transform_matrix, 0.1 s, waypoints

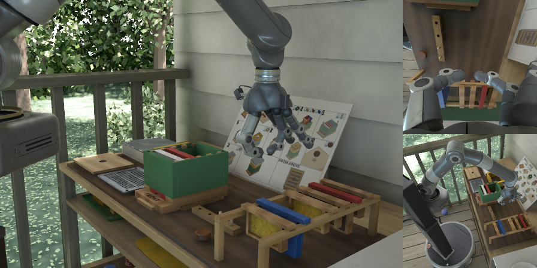R 417 -466 172, 1 -1 -100, 81 -58 1, 18, tips 0 -22 158, 30 125 157, 0 20 161, -30 125 157. Base. Camera -542 -611 445, 93 30 -23, 30 -95 0
matrix: 0.583 0.812 0.010 0.417 0.812 -0.583 -0.006 -0.466 0.001 0.012 -1.000 0.172; gripper: 0.018; thumb: 0.000 -0.022 0.158; index: 0.030 0.125 0.157; middle: 0.000 0.020 0.161; ring: -0.030 0.125 0.157
base: 0.000 0.000 0.000

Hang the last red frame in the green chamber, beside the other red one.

matrix: 0.581 0.814 -0.007 0.404 0.814 -0.581 -0.001 -0.517 -0.005 -0.005 -1.000 0.169; index: 0.030 0.124 0.157; middle: 0.000 0.019 0.161; ring: -0.030 0.123 0.158
